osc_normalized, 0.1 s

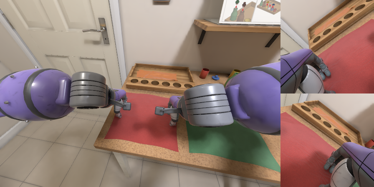R 458 -79 24, 0 0 -100, 100 -2 0, 36, tips 15 21 124, 21 72 125, 4 73 125, -13 73 122. L 464 127 26, 1 0 -100, -100 2 -1, 35, tips 15 -22 124, 21 -72 126, 4 -72 126, -13 -73 122. Base. Head 8 42. Camera 214 12 360, 74 10 -67, 14 -99 0

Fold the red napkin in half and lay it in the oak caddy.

[0.000, 0.000, 0.000, 0.000, 0.000, 0.000, 0.18, 0.000, -0.013, 0.000, 0.000, 0.013, 0.000, 0.000, 0.007, 0.000, 0.000, 0.006, 0.000, 0.000, 0.000, 0.000, 0.000, 0.000, 0.000, 0.18, 0.000, 0.000, 0.000, 0.000, -0.006, 0.000, 0.003, -0.006, 0.000, 0.000, -0.006, 0.000, 0.000, 0.000, 0.000, 0.000, 0.000]
